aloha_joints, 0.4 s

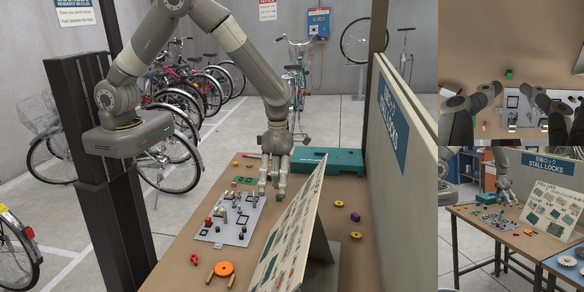R joints -7 40 11 107 -30 42 100, 569 125 82, 0 -7 -100, 17 -98 7, 30, tips 0 -28 176, 30 124 157, 0 25 178, -30 124 157. Torso joints 851. Base. Camera 874 -759 599, -47 80 -38, 88 47 -10
[-0.119, 0.693, 0.196, 1.863, -0.519, 0.741, 1.747, 0.20, 0.000, -0.028, 0.176, 0.030, 0.124, 0.157, 0.000, 0.025, 0.178, -0.030, 0.124, 0.157, 0.851, 0.000, 0.000, 0.000]

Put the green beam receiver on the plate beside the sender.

[-0.145, 0.735, 0.170, 1.862, -0.513, 0.678, 1.813, 0.19, 0.000, -0.028, 0.176, 0.030, 0.124, 0.157, 0.000, 0.025, 0.178, -0.030, 0.124, 0.157, 0.851, 0.000, 0.000, 0.000]
